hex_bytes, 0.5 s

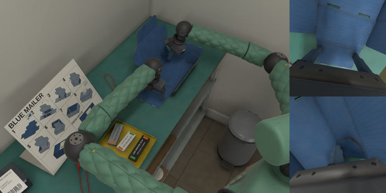R 155 1097 1219, -29 96 -1, -67 -20 71, 0. L 54 1112 951, 3 100 5, 85 0 -53, 100. Base. Camera 1127, 1 77 64, 100 -1 0

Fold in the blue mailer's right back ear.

62A7406FC97C82D712FFC805802800800800800174800800800
